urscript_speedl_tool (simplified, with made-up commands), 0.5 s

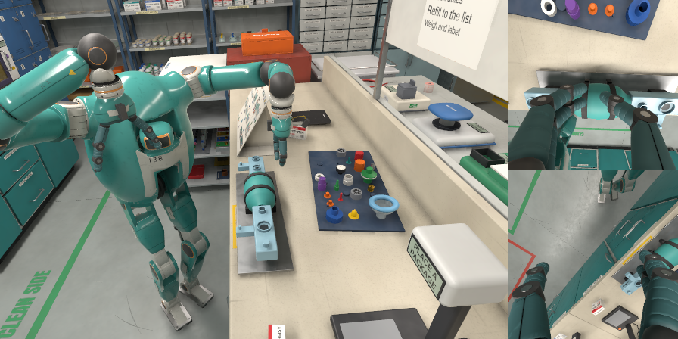R -323 370 667, 0 100 0, 71 0 71, 126, tips 0 -75 146, 12 74 147, -12 74 147. L 62 514 854, 0 100 1, 4 1 -100, 18, tips 0 18 145, 12 -17 146, -12 -17 146. Base. Camera 694, -2 54 84, 100 5 0

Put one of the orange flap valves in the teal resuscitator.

right: speedl(in_tool([0.000, 0.000, 0.000, 0.00, 0.00, 0.00]), a=5)
right: rq_move(0)
right: set_thumb([0.000, 0.000, 0.000])
right: set_index([0.000, 0.000, 0.000])
right: set_middle([0.000, 0.000, 0.000])
left: speedl(in_tool([0.000, 0.000, 0.000, 0.00, 0.00, 0.00]), a=5)
left: rq_move(218)
left: set_thumb([0.000, 0.000, 0.000])
left: set_index([0.000, 0.000, 0.000])
left: set_middle([0.000, 0.000, 0.000])
set_base([0.021, 0.049, -0.165])
